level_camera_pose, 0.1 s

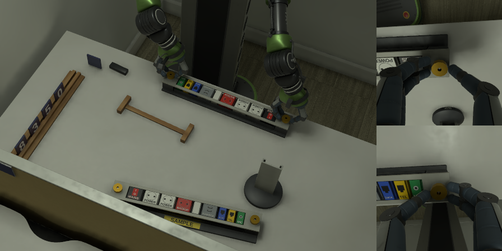R -2 1476 1169, -1 100 1, -93 -1 37, 27, tips 0 -23 145, 12 21 146, -12 21 146. L 377 1475 1000, -1 100 1, 85 1 -53, 28, tips 0 24 145, 12 -22 146, -12 -22 146. Base. Camera 1543, 3 84 54, 100 -4 0
R500869542499600501407499537027t500500500i500500500m500500500 L594869500499600501585501447028t500500500i500500500m500500500 B500500500

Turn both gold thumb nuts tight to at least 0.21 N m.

R500869542500600500404500472027m500501500 L594869500500600500599500510029m500498500
